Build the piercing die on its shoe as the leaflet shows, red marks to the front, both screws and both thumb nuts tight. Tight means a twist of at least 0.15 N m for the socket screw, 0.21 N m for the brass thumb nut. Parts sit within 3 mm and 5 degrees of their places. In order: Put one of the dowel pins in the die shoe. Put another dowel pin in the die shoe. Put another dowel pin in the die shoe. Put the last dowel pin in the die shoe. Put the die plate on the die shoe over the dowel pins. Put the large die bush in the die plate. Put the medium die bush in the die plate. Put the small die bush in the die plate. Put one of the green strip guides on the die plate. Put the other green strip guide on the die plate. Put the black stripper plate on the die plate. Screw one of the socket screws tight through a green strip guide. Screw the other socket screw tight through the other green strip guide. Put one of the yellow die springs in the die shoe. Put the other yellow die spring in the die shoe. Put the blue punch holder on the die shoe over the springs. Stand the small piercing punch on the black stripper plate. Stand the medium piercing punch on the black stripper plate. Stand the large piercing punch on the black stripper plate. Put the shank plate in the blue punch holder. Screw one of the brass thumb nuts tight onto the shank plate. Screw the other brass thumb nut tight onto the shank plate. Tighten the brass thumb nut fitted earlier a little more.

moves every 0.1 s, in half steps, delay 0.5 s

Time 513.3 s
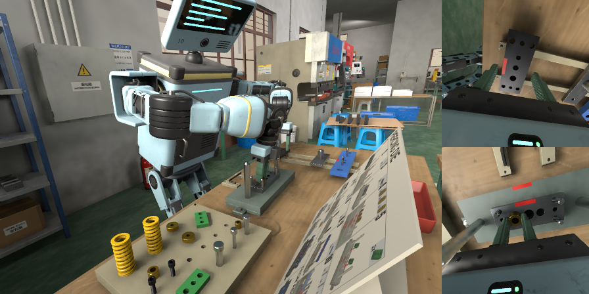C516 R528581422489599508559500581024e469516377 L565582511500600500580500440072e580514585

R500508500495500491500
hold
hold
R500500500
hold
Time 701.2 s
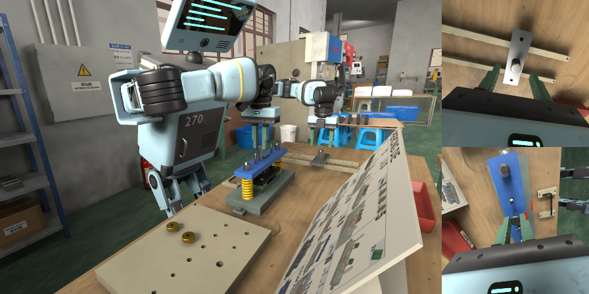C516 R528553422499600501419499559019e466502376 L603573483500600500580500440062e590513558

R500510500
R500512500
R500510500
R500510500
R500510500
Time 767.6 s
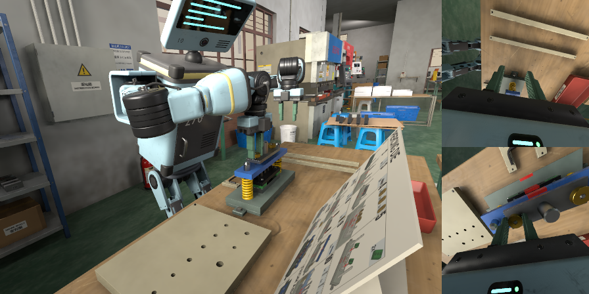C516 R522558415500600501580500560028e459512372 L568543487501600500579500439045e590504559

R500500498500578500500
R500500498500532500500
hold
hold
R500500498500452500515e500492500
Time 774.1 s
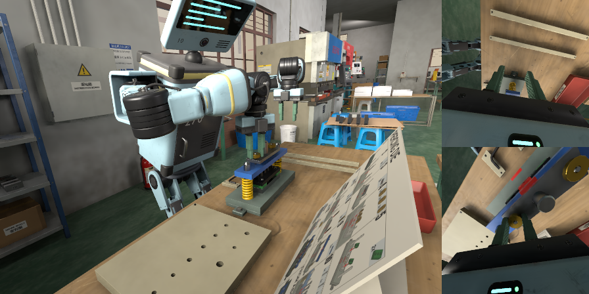C516 R522558415500600501596500527027e459513372 L568543487501600500579500439045e590504559

hold
hold
R500500498500452502515
R500500498500404502509
R500500500500388500500e500494500
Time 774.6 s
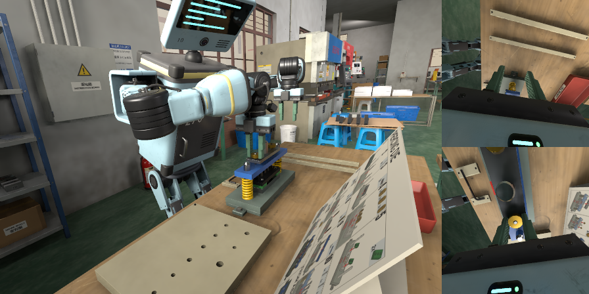C516 R523558415500600501579501439027e459513372 L568543487501600500579500439045e590504559

R500500502500386500500
R500500502500386500500
R500500500500388500500
R500500500500388500500e500494498
R500500500500386502500
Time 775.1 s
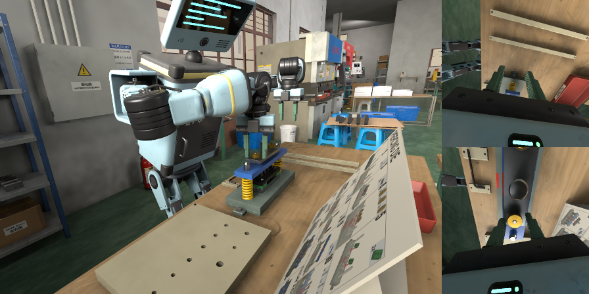C516 R523558415499600501598501479036e459513373 L568543487501600500579500439045e590504559

R500500500500386502500
R502498500500388500500
R500500500502388500500e498494500
R500500500502388500500
R500500498500388500500
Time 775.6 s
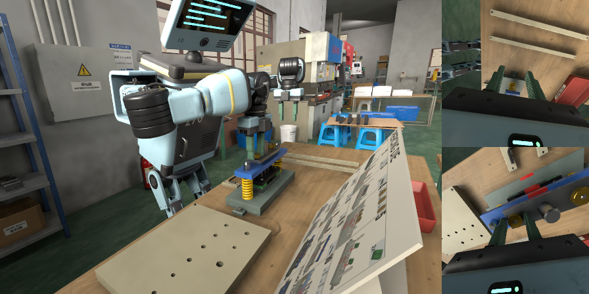C516 R523558415500600500565500576036e459512372 L568543487500600500579500439045e590504559

R500502500500386500500
R500500500500386500500e500494500
R500500500500388500500
R500500500500388500500
R500500500500388500500
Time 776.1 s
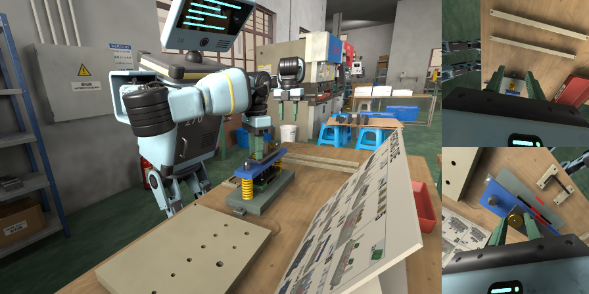C516 R523558415500600501464499593036e459512372 L568543487501600500579500439045e590504559

R500500500500386500500e500494500
R500500500500386500500
R500500500500388500500
R500500500500396500500
R500500500500434500500
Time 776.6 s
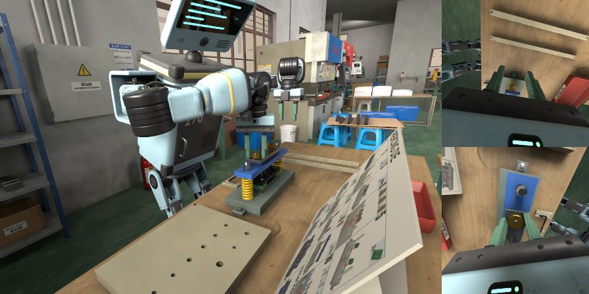C516 R523558415500600501401499512036e459512372 L568543487501600500579500439045e590504559

hold
hold
hold
R500500500500546500464e500494500
R500500500500592500500
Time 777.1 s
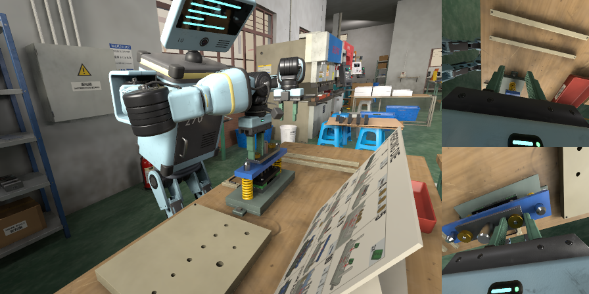C516 R523558415500600501437500422036e459511372 L568543487501600500579500439045e590504559

R500500500500606500500
R500500500498606500500
R500500500498608500500e500498500
R500500500500608498500
R502500500500608498500
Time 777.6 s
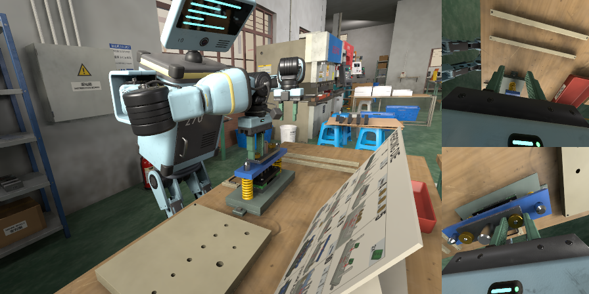C516 R523558415499600501423500436029e459511372 L568543487501600500579500439045e590504559

R502500500500608500500
R502498500498608500500e498496498
R502498500498608500500
R502498500498608500500
R502498500498606498500
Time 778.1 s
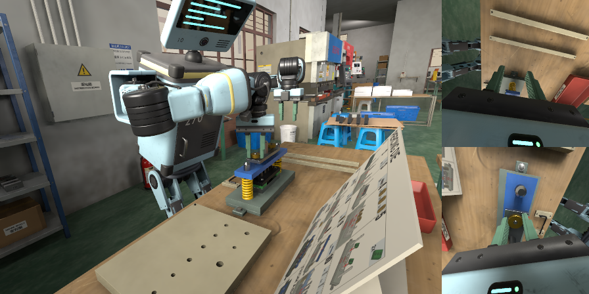C516 R522558415499600501406499533028e459511372 L568543487501600500579500439045e590504559

R502498500498606498500
R502498498498608500500e500496500
R502498498498608500500
R502498498498608500500
R502498498498608500500
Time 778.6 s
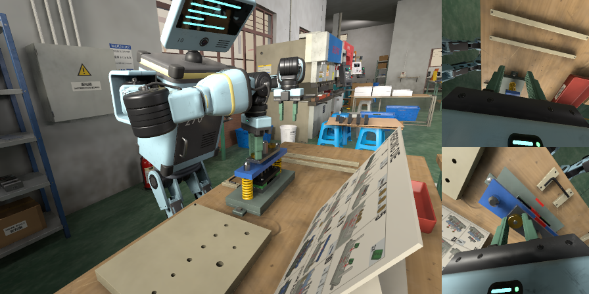C516 R522558415499600501480499598028e459512373 L568543487501600500579500439045e590504559

R502498498498608500500e502496500
R502498498498608500500
R502498498498610500500
R500498498498612500500
R500498500500606500500e500498500
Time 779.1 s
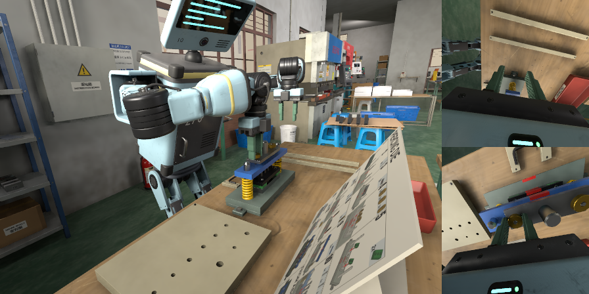C516 R522558415500600502573499568028e459513373 L568543487501600500579500439045e590504559

R502500500500582500500
R502500500500556500500
R502500500500536500500
R502500500500524500500
R500500498500516500500
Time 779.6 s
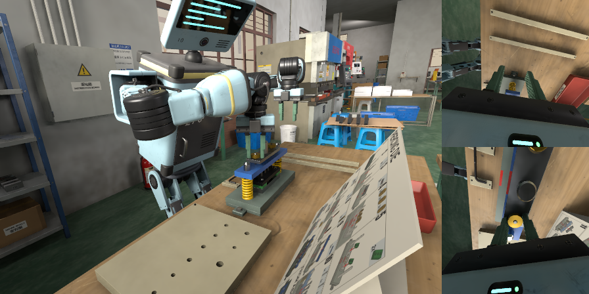C516 R522558415500600501597500474029e459513373 L568543487501600500579500439045e590504559

R500500498
hold
hold
R500500498500504500514
R500500498500504500511
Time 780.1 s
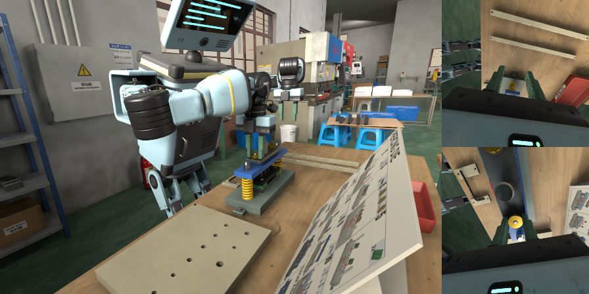C516 R523558415499600501580501439027e459513373 L568543487501600500579500439045e590504559

hold
hold
R500500502
hold
hold
hold
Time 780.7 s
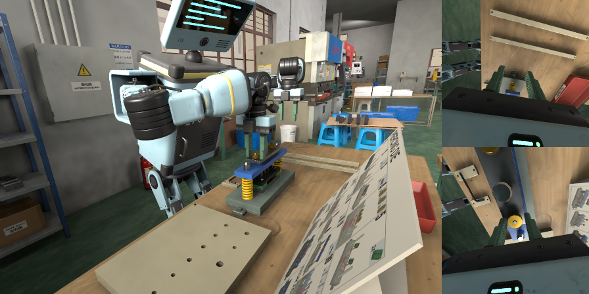C516 R523558415499600501578501437038e459513373 L568543487501600500579500439045e590504559

hold
R500478500500498500500
R502456502500492500504
R507444509500460500500e512452504
R510448516500424500497e515444506
R515460520500404500500e521464511
R517478523500396500500e524488514
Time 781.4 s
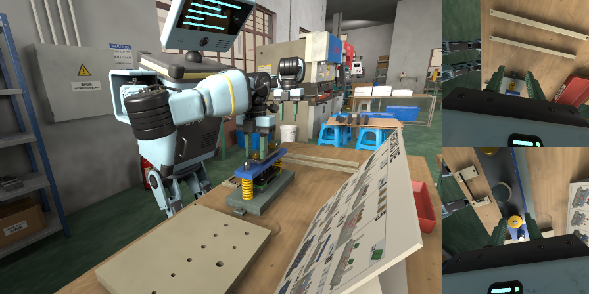C516 R522558415499600501578501437038e459513373 L568543487501600500579500439045e590504559

R517490523500392500500e524498514
R515498520500392502500e524502514
R517498521500392502500e522488513
R517500523500392500500e518478513
R515500522502392500500e518488513
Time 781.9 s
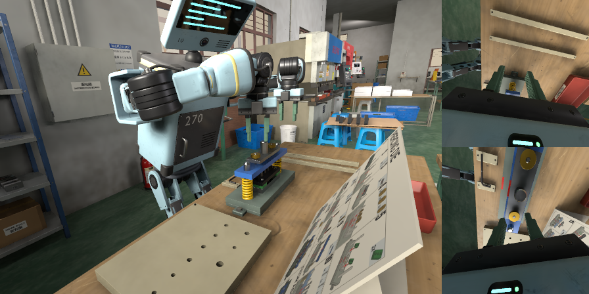C516 R525545419500600501600500492040e463503374 L568543487501600500579500439045e590504559

R517498523502392500500e520498513
R517502521500392500500
R517502521500392500500
R517500523500392500500
R515500524500390500500
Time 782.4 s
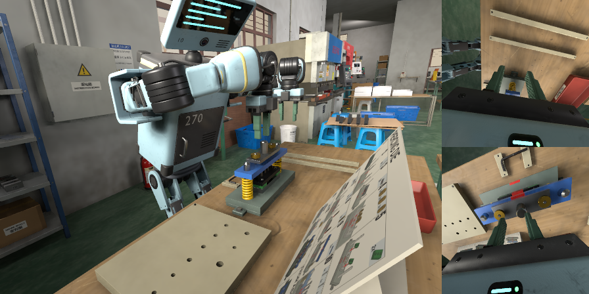C516 R530544425500600500558500582040e469501378 L568543487501600500579500439045e590504559

R515504522500392500500e520502515
R517508521500392500500e518502515
R517512521500392500500e520506517
R517518523500392500500e520512517
R515532522500398500500e518520515
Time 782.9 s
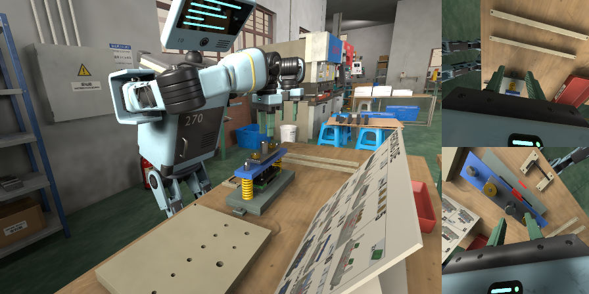C516 R534544431500600501459499591040e475502382 L568543487501600500579500439045e590504559

R513544518500410500500e514524512
R508546511500444500500
R504540503500480500500
R500526500
R500512500500500498500
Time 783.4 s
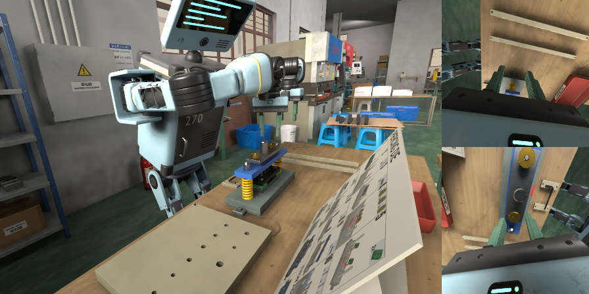C516 R539548437500600501401499512040e481504387 L568543487501600500579500439045e590504559

R500504500
R500502500500500500500
hold
hold
R500500500500546500460
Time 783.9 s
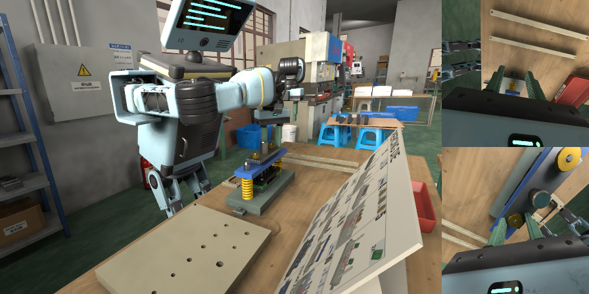C516 R540558439500600501403500478040e483510389 L568543487501600500579500439045e590504559

R500500500500590500500
R500500500500606500500
R500500500500608500500e500498500
R500500500500608500500
R500500500500608500500
R500500498500608500500
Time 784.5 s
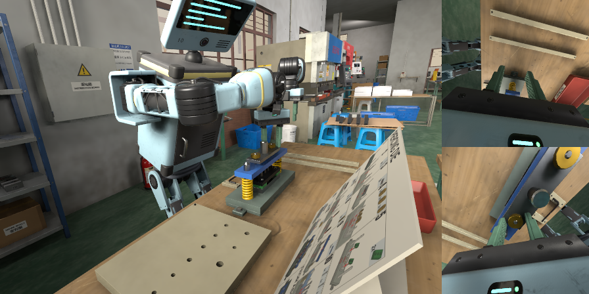C516 R540558439500600501400500491037e483510389 L568543487501600500579500439045e590504559

R500500498500608500500
R502500498500608500500e500498500
R502500498498610500500
R502500498498610500500
R502500498498610500500
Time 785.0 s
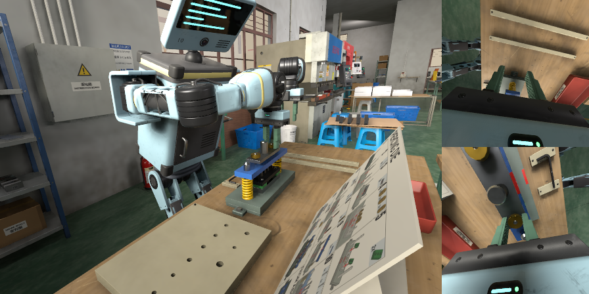C516 R540558439499600501440499580028e483511389 L568543487501600500579500439045e590504559

R500500498498608500500
R500500498498610500500e500498500
R500500498498610500500
R500500498498610500500
R500500498500610500500
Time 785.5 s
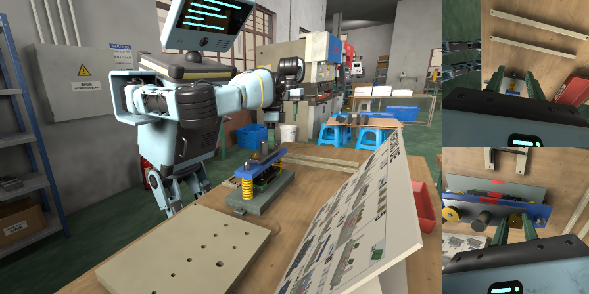C516 R540558440499600502536499593028e483512389 L568543487501600500579500439045e590504559

R500500498500606500500e500502500
R500500500500582500500
R502500500500554500500
R502500500500534500500
R502500500500524500500
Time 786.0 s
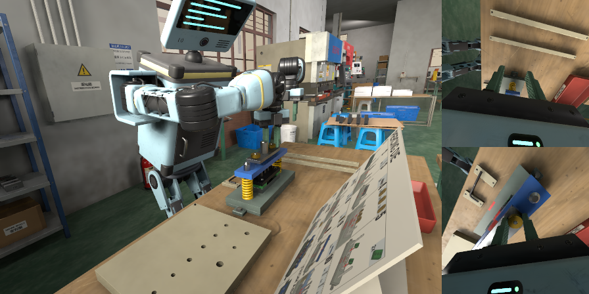C516 R540558440500600501598500518029e483514389 L568543487501600500579500439045e590504559

hold
hold
R502500500500506500500
hold
R502500498500506500515
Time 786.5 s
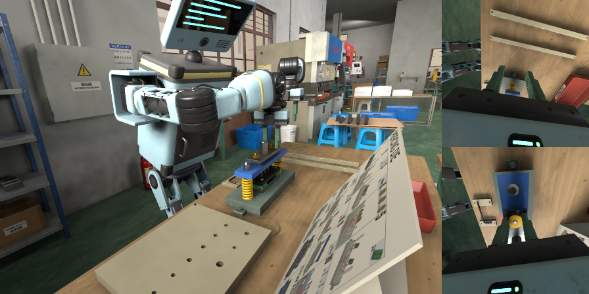C516 R540558439500600501589501454027e483514389 L568543487501600500579500439045e590504559

R502500498500506500512
hold
R500500502
hold
hold
hold
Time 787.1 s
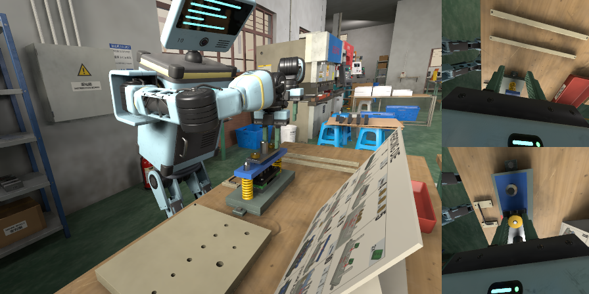C516 R540558439499600501586501450035e483515389 L568543487501600500579500439045e590504559

R498480498
R495458495500500500506e497470495
R483440481e483436481
R467432463e461416466
R452442444e442432455
R441456433e424446450
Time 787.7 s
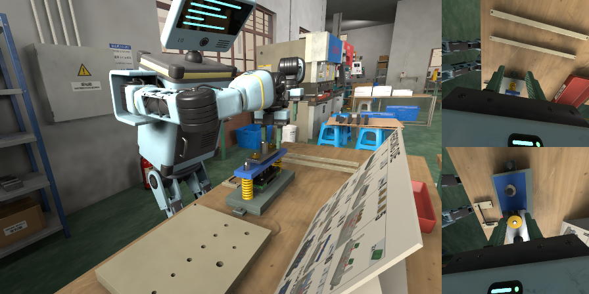C516 R540558439499600501586501448039e483515389 L568543487501600500579500439045e590504559

R436472424e418468452
R435478422e414486455
R433490423e413500459
R434494424
R435498422
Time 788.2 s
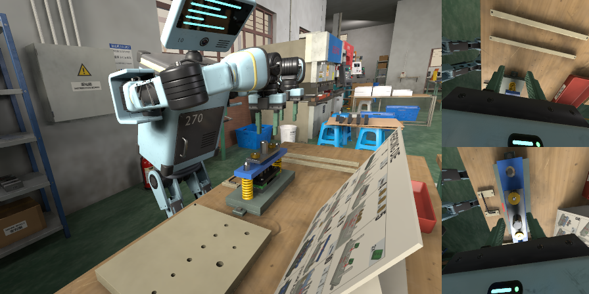C516 R534543432500600501586500448045e475499382 L568543487500600500579500439045e590504559

R435498422
R435502422
R433504421
R433502421
R434502424e413506499
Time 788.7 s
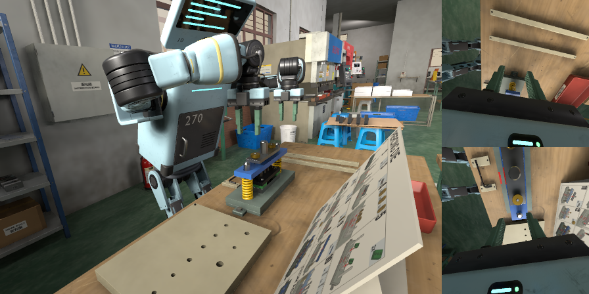C516 R516538410500600501586501448045e451495370 L568543487500600500579500439045e590504559

R438506426e419502504
R445512433e432508506
R466520459
R487526482
R499518496
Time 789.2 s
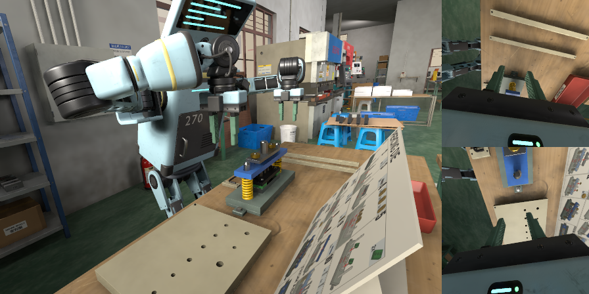C516 R497538388500600501586500448045e425499365 L568543487500600500579500439045e590504559

R500512500
hold
hold
hold
hold
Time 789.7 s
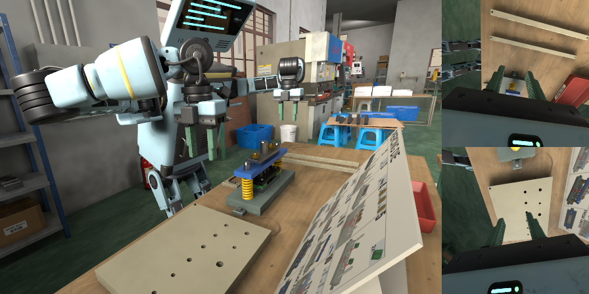C516 R485543374500600501586501448045e410502366 L568543487501600500579500439045e590504559

hold
hold
hold
hold
hold
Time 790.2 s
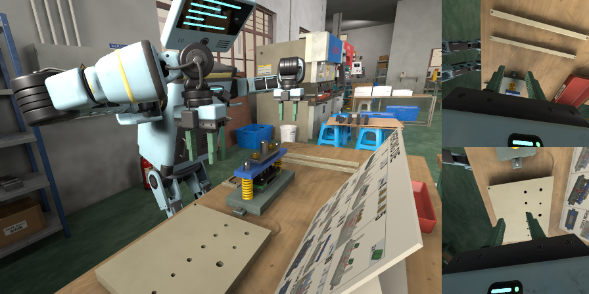C516 R485544374500600500586501448045e410502366 L568543487501600500579500439045e590504559

hold
hold
hold
hold
hold
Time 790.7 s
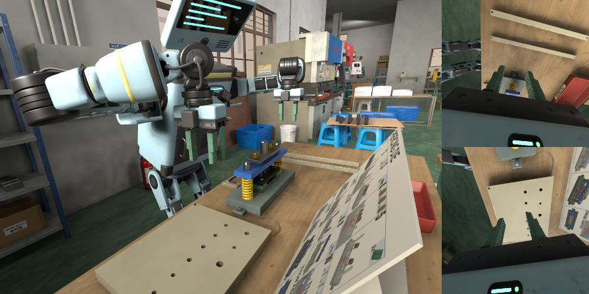C516 R485544374500600500586501448045e410502366 L568543487501600500579500439045e590504559

done
